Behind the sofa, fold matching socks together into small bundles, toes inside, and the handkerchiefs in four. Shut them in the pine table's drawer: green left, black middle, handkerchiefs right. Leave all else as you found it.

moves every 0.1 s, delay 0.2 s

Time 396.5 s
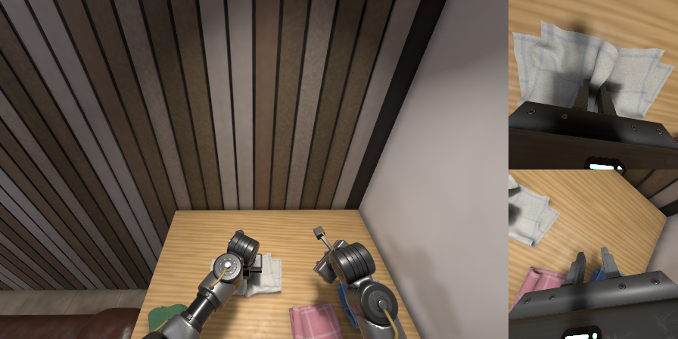C538 R554664346500585553571463560030e573649248 L492696349500599516600500498015e452639274 E500538

L499505499500500500495
hold
L498505499
hold
L498505499499500501496
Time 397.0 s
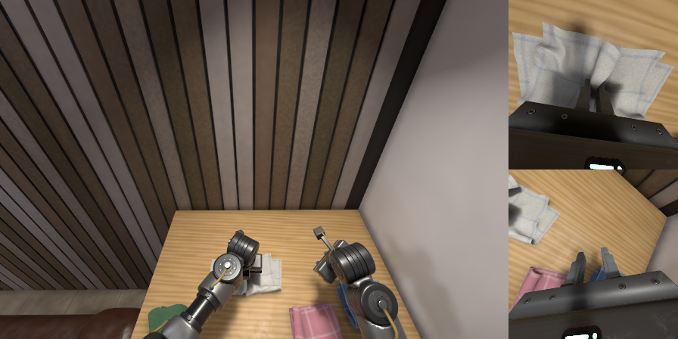C538 R554664346500585553571463560030e573649248 L492696349501599516600500498011e452639274 E500538

hold
L499505499500500500503
hold
L499505499499500500495
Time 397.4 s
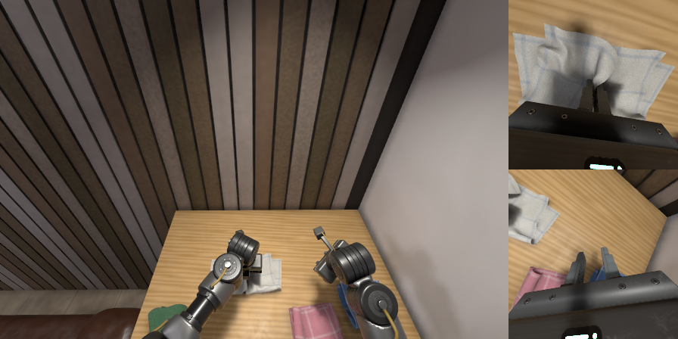C538 R554664346500585553571463560030e573649248 L492696349500599516600500498005e452639274 E500538

hold
hold
L499505499500499501500
hold
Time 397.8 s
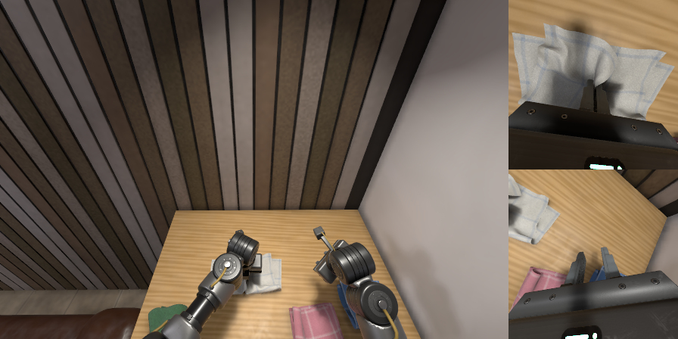C538 R554664346500585553571463560030e573649248 L492696349501599516600500498002e452639274 E500538

hold
L499499499500500500500
L499493499501501500500
L499486500503501499500
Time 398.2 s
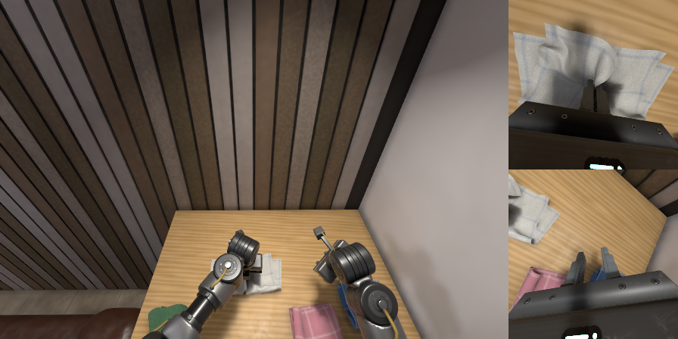C538 R554664346500585553571463560030e573649248 L492696349500599516600500499002e452639274 E500538

L499482500504500499500
L500481499504500499500
L501481499504500499500
L500485500
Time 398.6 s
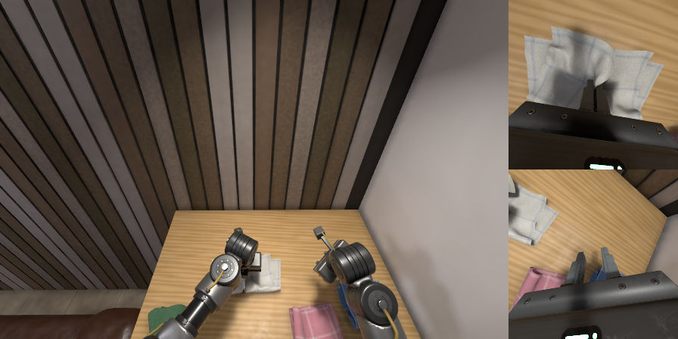C538 R554664345500585553571463560030e573649248 L492689349501598521600499498002e449641272 E500538

L499489500502500500500
L500494500
hold
hold
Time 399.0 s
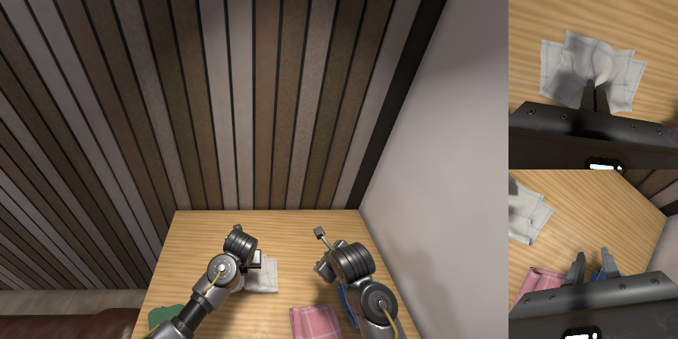C538 R554664345500585553571463560030e573649248 L492684349502597524600499498002e448641272 E500538

hold
L500499501
L500495501
L500490500501500499500
L500484500503500499500
L500479500504500499500
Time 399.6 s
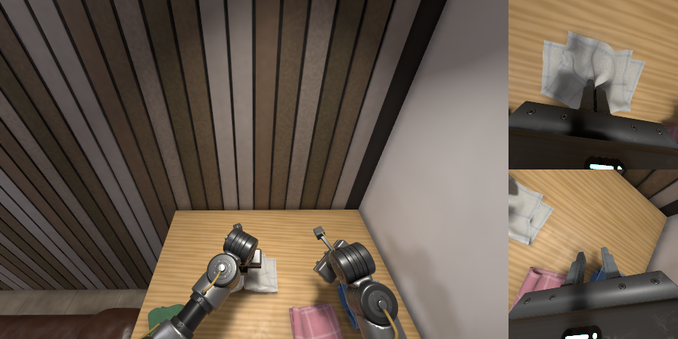C538 R554664345500585553571463560030e573649248 L492683349502597524600499498002e448641272 E500538

L500477500504500499500
L499477500504500499500
L500477500504500499500
L500476500504500499500
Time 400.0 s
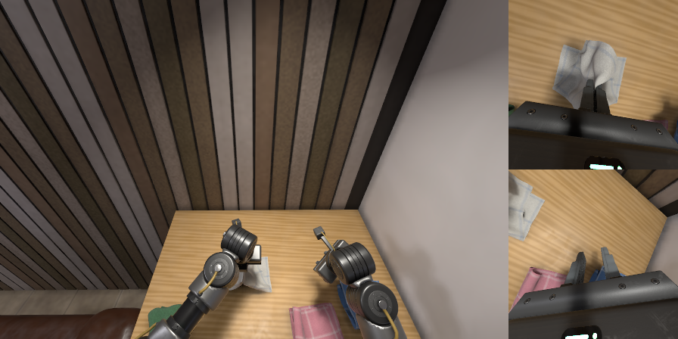C538 R554664345500585553571463560030e573649248 L492675349503596529600497498002e445641272 E500538

L500476500504500499500
L500476500504500499500
L499476500504500499500
L499477500504500500500
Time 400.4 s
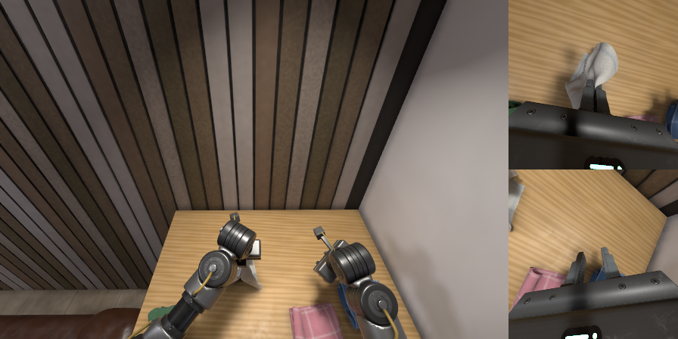C538 R554664345500585553571463560030e573649248 L492665349505594535600496498002e443641274 E500538

L499481499503500500500
L499486499503500500500
L499493499
hold
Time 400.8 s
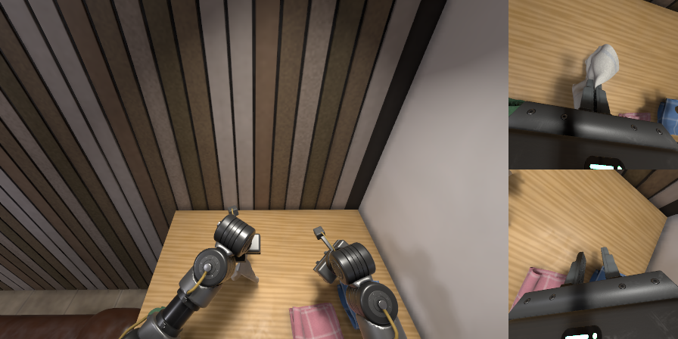C538 R554664345500585553571463560030e573649248 L492656349505592540600495497002e441640276 E500538

hold
hold
hold
hold
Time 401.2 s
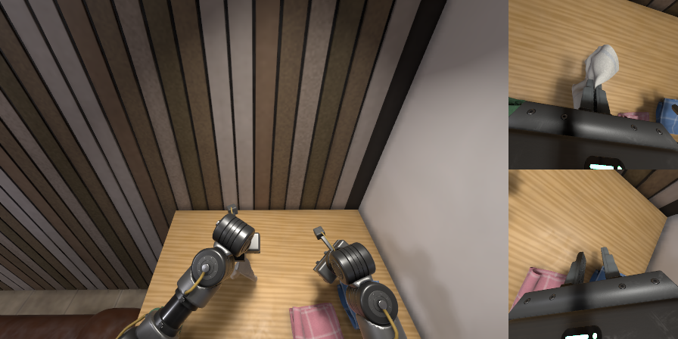C538 R554664345500585553571463560030e573649248 L491655349505591541600496497002e440640276 E500538

hold
hold
hold
hold
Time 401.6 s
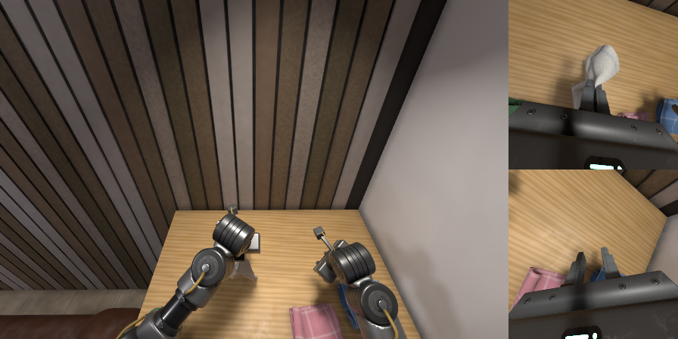C538 R554664345500585553571463560030e573649248 L491655349505591541600496497002e440640276 E500538

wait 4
B498500500
B490500500
B478500500
B465500502
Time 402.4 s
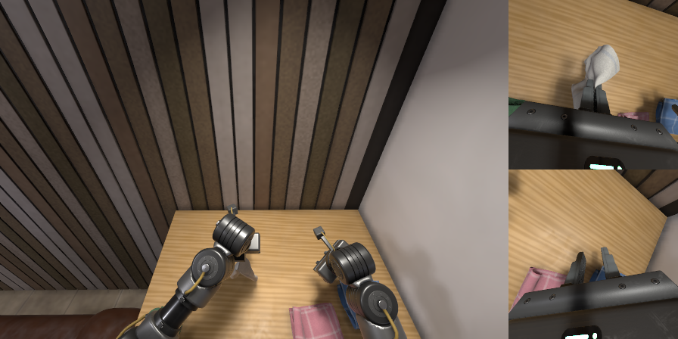C538 R554664345500585553571463560030e573649246 L491656348505591540600496497002e441640274 E500538

B455500503
B447500503
B440499502
B436499501
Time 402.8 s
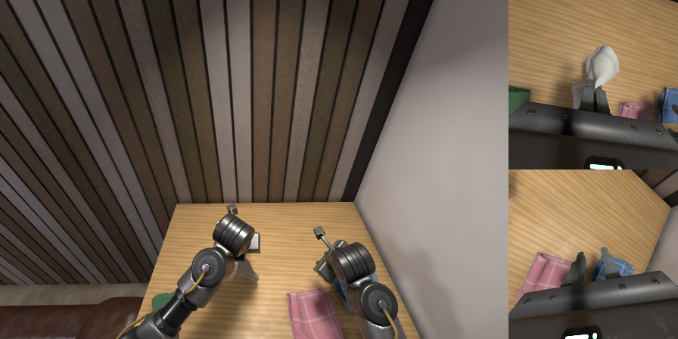C538 R554664345500585553571463560030e573649244 L491655348505591540600496497002e440640273 E500538

B436500499
B438500498
B442500500
B447500500
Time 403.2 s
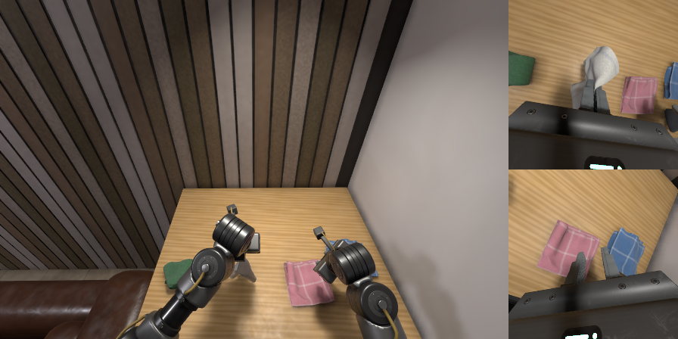C538 R554664346500585553571462560030e573649248 L491655349505591541600496497002e440640277 E500538

B457500499
B468500500
B479500500
hold
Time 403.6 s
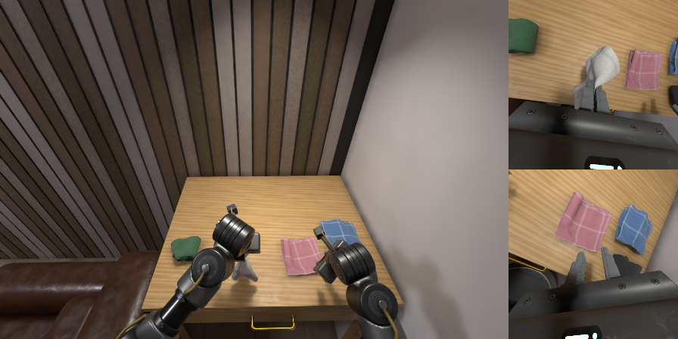C538 R554664346500585553571462560030e573649247 L491655349505591541600495497002e440640276 E500538

hold
hold
hold
hold
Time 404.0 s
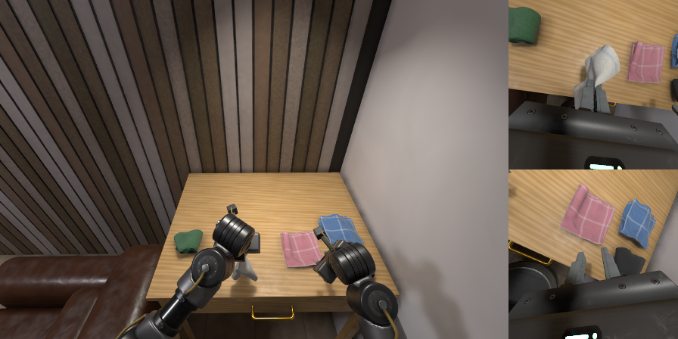C538 R554664345500585553571463560030e573649247 L491655348505591541600496497002e440640276 E500538

hold
hold
hold
hold
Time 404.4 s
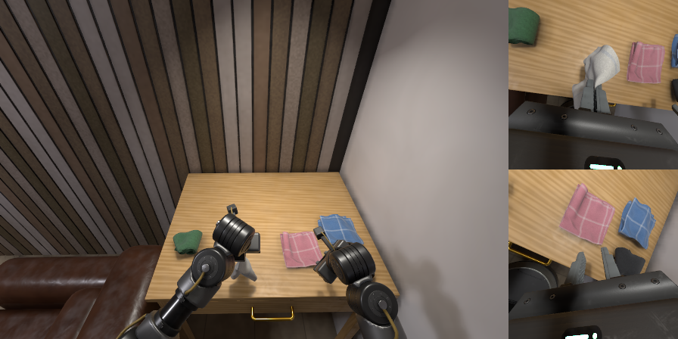C538 R554664346500585553571463560030e573649248 L491655349505591541600496497002e440640277 E500538

hold
hold
hold
E500514
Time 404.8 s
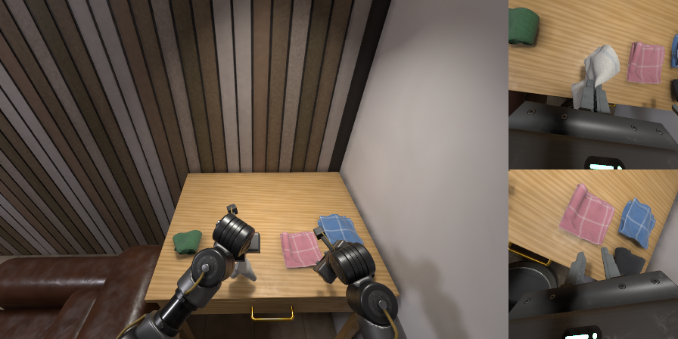C538 R554664345500585553571463560030e573649247 L491655349505591541600496497002e440640276 E500538

E500541
E500570
E500585
E500578
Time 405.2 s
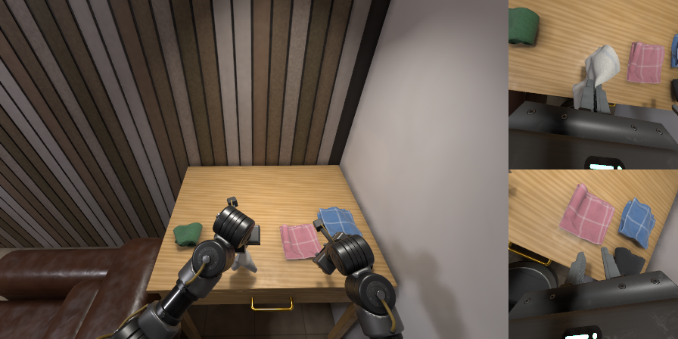C546 R554661347500585553571463560030e573646249 L491653350505591541600496497002e440637277 E500546

E500552
hold
hold
hold
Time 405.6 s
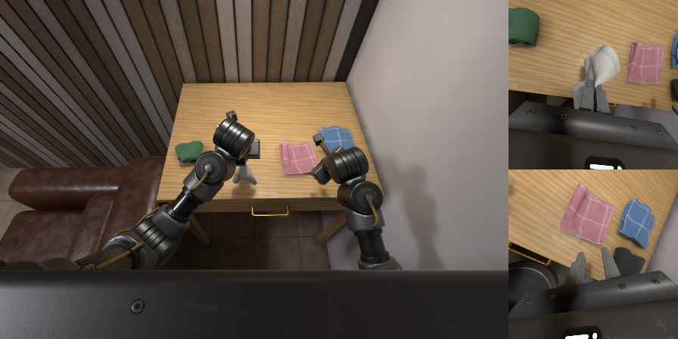C561 R554657351500585553571463560030e573641253 L491648354505591541600496497002e440632282 E500561

hold
hold
hold
hold
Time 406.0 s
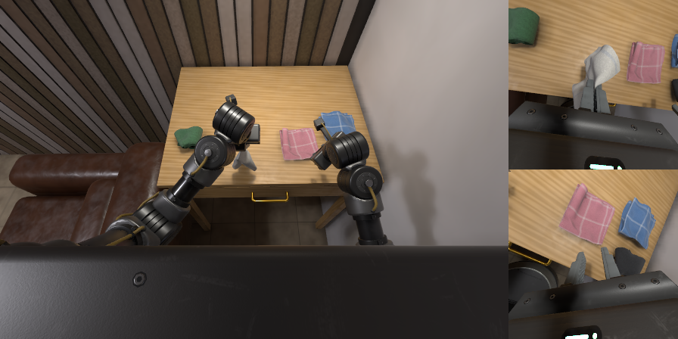C562 R554656351500585553571463560030e573641253 L491647354505591541600496497002e440632282 E500562

R498502495502498501500
R495506488504495501500
R491510480506492501500
R488513476507490501500
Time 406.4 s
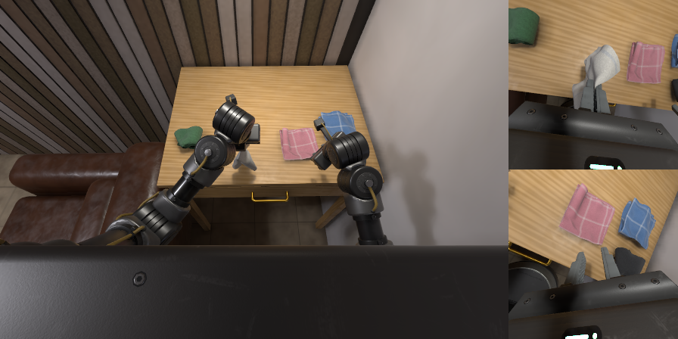C562 R554657350498584554570462561030e571641249 L491648354505591540600496497002e440632282 E500562

R486515474507489501500
R485517475506489500500e496499459
R485518476505489498500e512497465
R484519477505489496500e519496472
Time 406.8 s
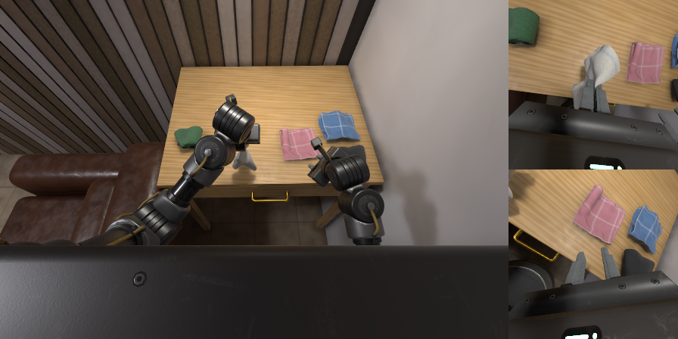C562 R549662341489579561561457566030e569642233 L491647354505591541600496497002e440632282 E500562

R483519478503489495500e516496477
R483520478501489494500
R482520479500489492500
R481522479498489492500
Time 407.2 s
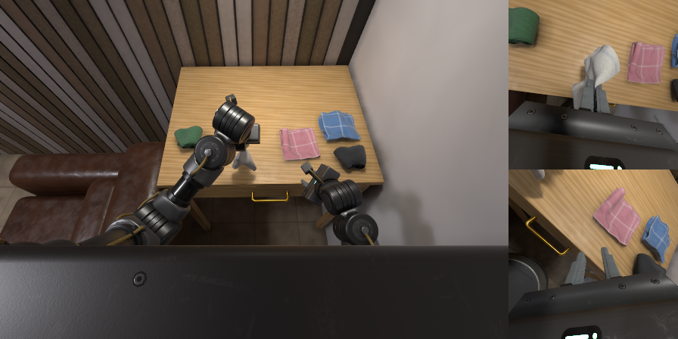C562 R541671330484576563546450573030e575640223 L491647354505591541600496497002e440632282 E500562

R480522481498489492500
R480523483498489492500
R480524487498490493500
R480526491499490493500
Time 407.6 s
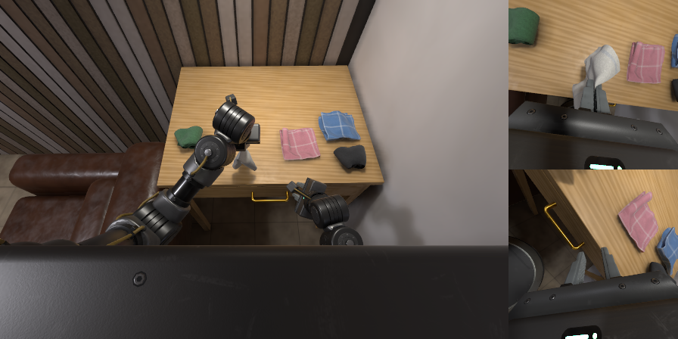C562 R535679323483579559530447580030e575640220 L491647354505591541600496497002e440632282 E500562

R480527496500491494500
R481527499501493494500
R481527501502494494500
R482527501502494495500
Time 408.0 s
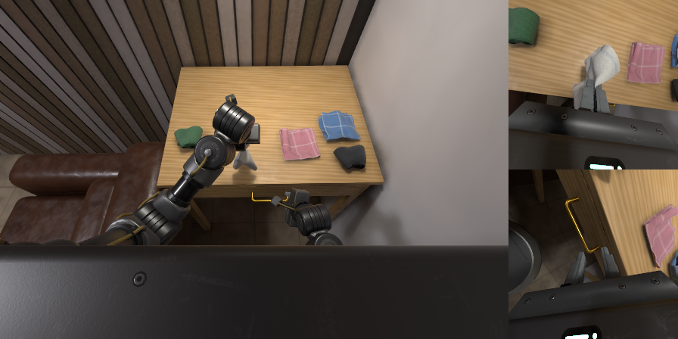C562 R527689320483581556515446583030e573640223 L491647354505591541600496497002e440632282 E500562

R486522501501496496500
R490517500501498497500
R495509500
R498503500
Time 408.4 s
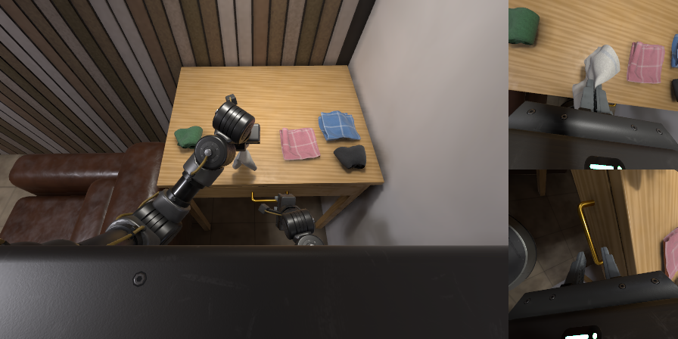C562 R520700321485581557505443582030e569641227 L491647354505591541600496497002e440632282 E500562

hold
hold
R500501501
R500503502
R499504503
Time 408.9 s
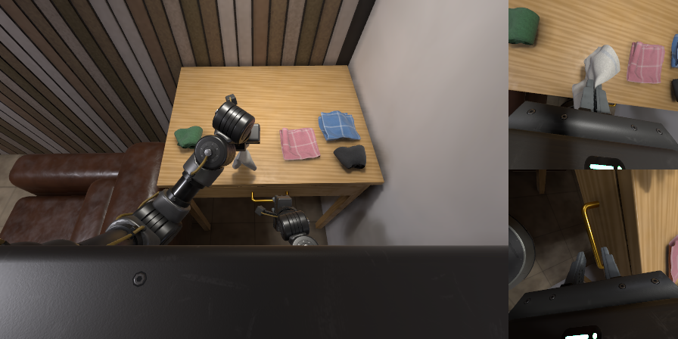C562 R519701321485581557504443582030e568641227 L491647354505591541600496497002e440632282 E500562

R499504504
R499505504500499500500
R499505503
R499505503
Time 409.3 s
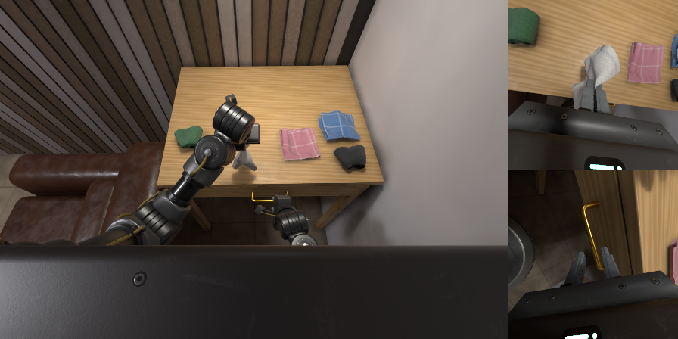C562 R519703322485581557504443582030e568641229 L491647354505591541600496497002e440632282 E500562

R499504503
R499505503
R499505504
R499505504
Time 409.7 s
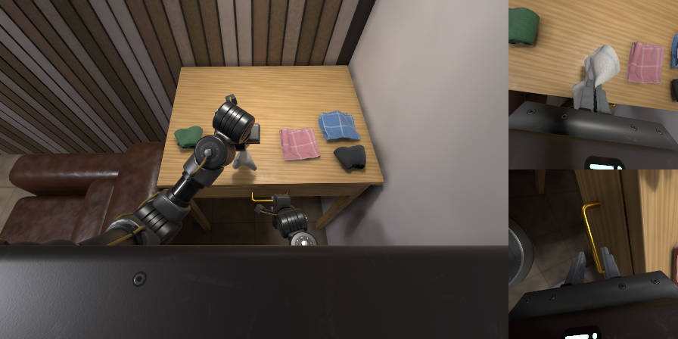C562 R518705324485581557504443582030e567642230 L491647354505591541600496497002e440632282 E500562

R499504503
R499504503
R499505503
R499505503
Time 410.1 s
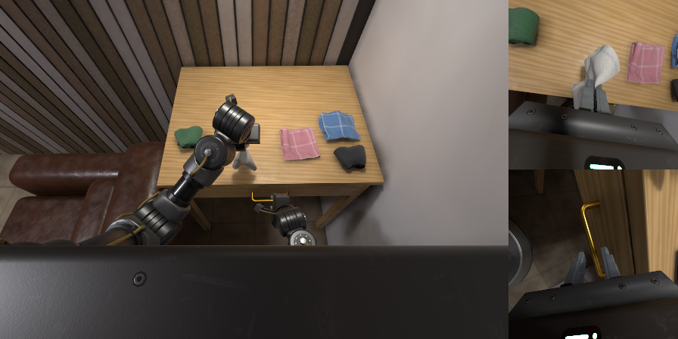C562 R518707325485581557504443582030e566642232 L491647354505591541600496497002e440632282 E500562

R499504504
R499504504
R499505503
R499505503
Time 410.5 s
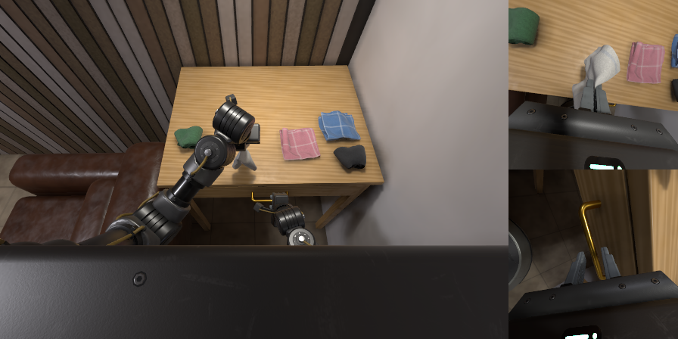C562 R518709327485581557504443582030e566642233 L491647354505591541600496497002e440632282 E500562

R500505503
R499505503
R499503503
hold
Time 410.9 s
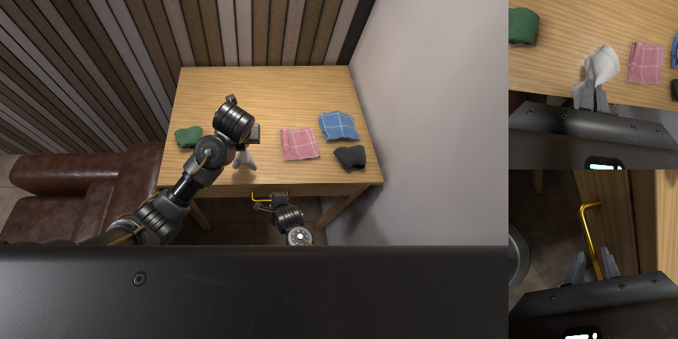C562 R517711328485581557504443582030e565642235 L491647354505591541600496497002e440632282 E500562

hold
hold
R500500499500500500470
hold
hold
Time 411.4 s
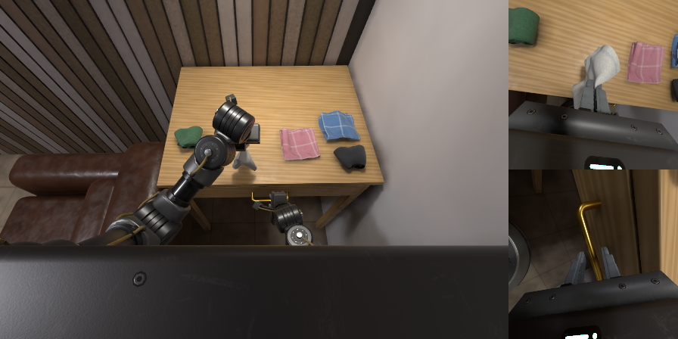C562 R517711328485581557504443582030e564642236 L491647354505591541600496497002e440632282 E500562

hold
hold
hold
hold
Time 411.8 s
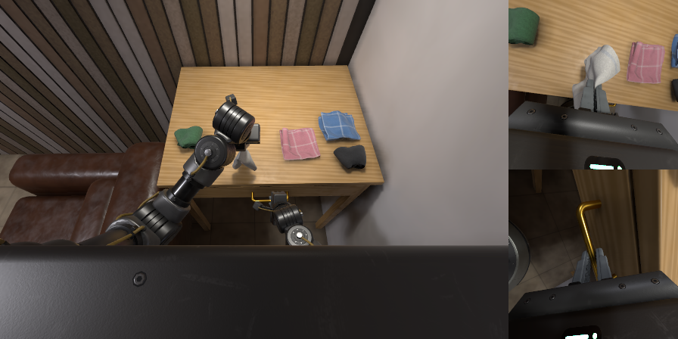C562 R517711328485581557503443582012e565642236 L491647354505591541600496497002e440632282 E500562

hold
R500501497
R500501494499502501500
R500501489498502501500
R500501485497502502500
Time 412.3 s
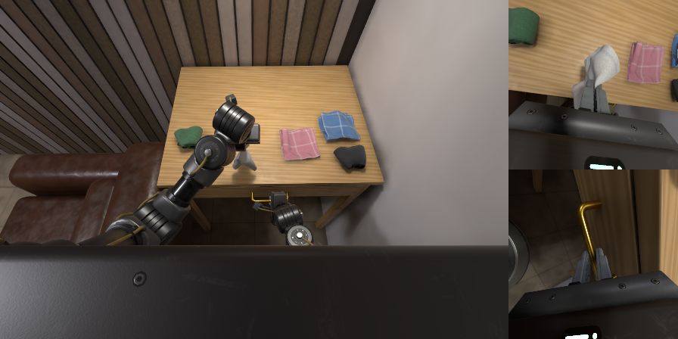C562 R517711327485581557502443582012e565642235 L491648354505591540600496497002e440632282 E500562

R500501481496501502500
R500501477495501502500e499498483
R500501474494502502500
R499501473494502502500
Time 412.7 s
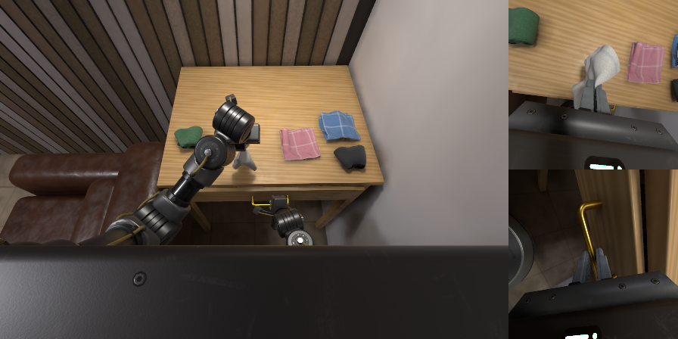C562 R517711322485583554501446584012e566642231 L491648354505591541600495497002e441632282 E500562

R499501472494502502500
R499501472494502502500
R499501472494502502500
R499502472494502503500
